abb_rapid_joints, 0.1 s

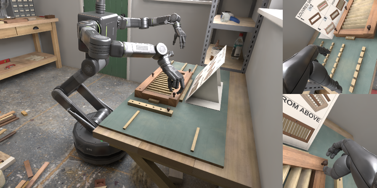R joints 92 54 -94 93 -132 68 -107, 605 -341 881, 6 -5 -100, 91 -41 7, 30, tips 15 24 124, 24 69 125, 6 69 125, -10 40 66, -21 40 59. L joints 83 62 -64 83 101 -72 -31, 547 339 963, 0 0 -100, -66 75 0, 96, tips 15 12 123, 24 -106 124, 6 -106 125, -10 -40 66, -22 -39 60. Torso joints 240. Base. Camera 642 -1271 1333, -20 86 -47, 97 26 5
T_ROB_R: MoveAbsJ [92.2,53.9,-94.3,92.7,-131.9,68.3,-107.0], vmax, fine, tool0;
T_ROB_R: g_MoveTo 29.9;
T_ROB_R: Set_thumb [15.0,24.1,124.0];
T_ROB_R: Set_index [23.5,68.8,125.1];
T_ROB_R: Set_middle [6.1,69.0,125.3];
T_ROB_R: Set_ring [-9.8,39.9,66.0];
T_ROB_R: Set_little [-21.3,39.7,58.9];
T_ROB_L: MoveAbsJ [82.5,61.9,-63.7,83.0,100.8,-72.0,-30.6], vmax, fine, tool0;
T_ROB_L: g_MoveTo 96.0;
T_ROB_L: Set_thumb [15.4,12.1,123.1];
T_ROB_L: Set_index [23.6,-105.6,124.3];
T_ROB_L: Set_middle [6.2,-106.3,125.4];
T_ROB_L: Set_ring [-9.8,-40.1,66.1];
T_ROB_L: Set_little [-21.6,-39.1,59.8];
Set_torso [240.0];
Set_base [0.0,0.0,0.0];

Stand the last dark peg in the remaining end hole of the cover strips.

T_ROB_R: MoveAbsJ [94.3,53.5,-93.5,90.9,-129.5,73.8,-106.5], vmax, fine, tool0;
T_ROB_R: g_MoveTo 29.8;
T_ROB_R: Set_thumb [15.2,24.2,124.0];
T_ROB_R: Set_index [23.5,68.9,125.1];
T_ROB_R: Set_ring [-9.9,39.9,66.0];
T_ROB_R: Set_little [-21.4,38.8,59.6];
T_ROB_L: Set_thumb [15.6,11.6,123.0];
T_ROB_L: Set_index [23.5,-105.8,124.7];
T_ROB_L: Set_middle [6.1,-106.5,125.7];
T_ROB_L: Set_ring [-9.9,-40.4,65.6];
T_ROB_L: Set_little [-21.4,-39.1,59.9];
